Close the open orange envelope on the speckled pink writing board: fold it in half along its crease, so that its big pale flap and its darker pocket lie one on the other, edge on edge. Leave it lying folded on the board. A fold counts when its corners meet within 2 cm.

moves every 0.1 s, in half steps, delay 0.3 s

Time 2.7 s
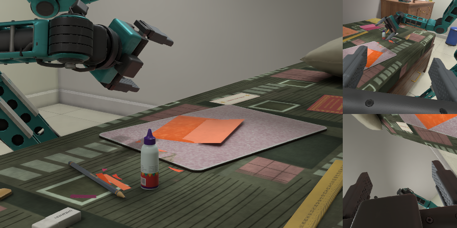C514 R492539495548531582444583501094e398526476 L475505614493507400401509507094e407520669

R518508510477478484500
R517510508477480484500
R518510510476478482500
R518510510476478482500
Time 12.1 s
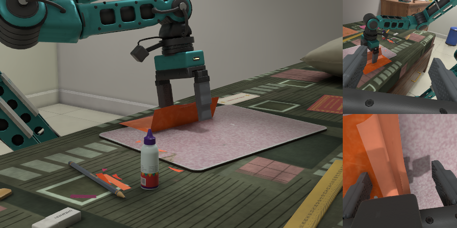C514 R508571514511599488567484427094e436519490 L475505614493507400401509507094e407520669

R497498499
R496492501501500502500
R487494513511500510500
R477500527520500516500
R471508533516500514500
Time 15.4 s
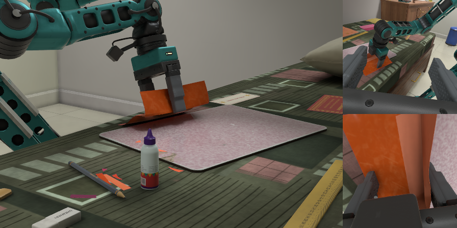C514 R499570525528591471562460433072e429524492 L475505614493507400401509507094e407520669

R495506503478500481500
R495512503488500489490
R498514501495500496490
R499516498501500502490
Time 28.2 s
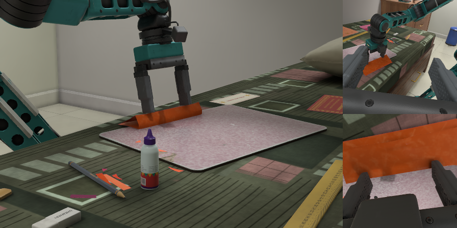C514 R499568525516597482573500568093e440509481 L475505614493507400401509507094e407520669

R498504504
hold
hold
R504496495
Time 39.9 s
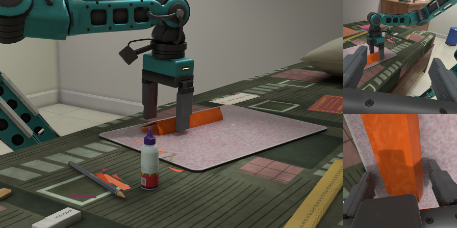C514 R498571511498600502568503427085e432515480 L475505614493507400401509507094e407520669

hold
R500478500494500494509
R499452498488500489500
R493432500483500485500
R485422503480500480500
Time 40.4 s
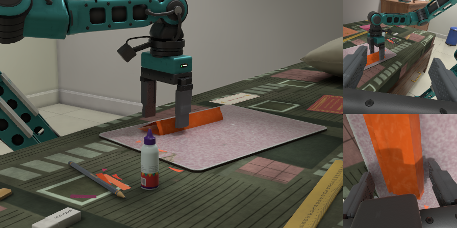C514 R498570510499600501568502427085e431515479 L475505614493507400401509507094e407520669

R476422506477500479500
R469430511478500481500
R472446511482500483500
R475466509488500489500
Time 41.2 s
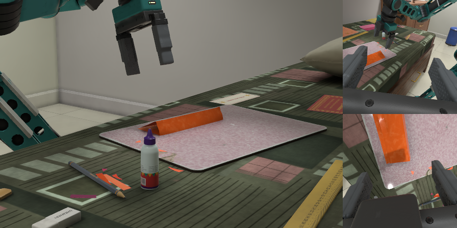C514 R489544513523594476564466431094e429511473 L475505614493507400401509508094e407520669

hold
hold
hold
hold
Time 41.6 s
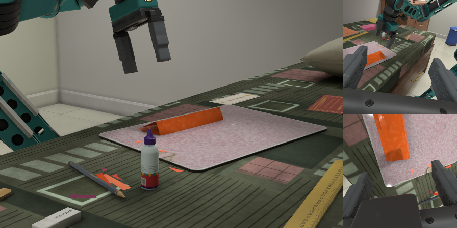C514 R489544513524594475564466431094e429511473 L475505614493507400401509507094e407520669

hold
hold
hold
hold
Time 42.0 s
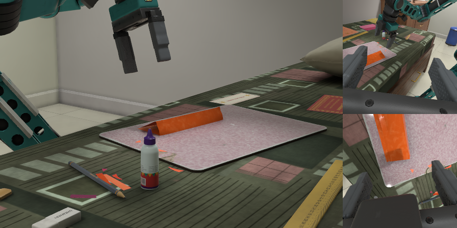C514 R489544513524594475564466431094e429511473 L475505614493507400401509507094e407520669

hold
hold
hold
hold
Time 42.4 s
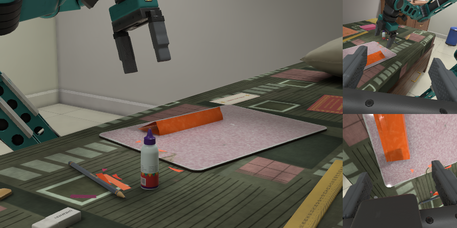C514 R489544513524594475564466431094e429511473 L475505614493507400401509507094e407520669

done
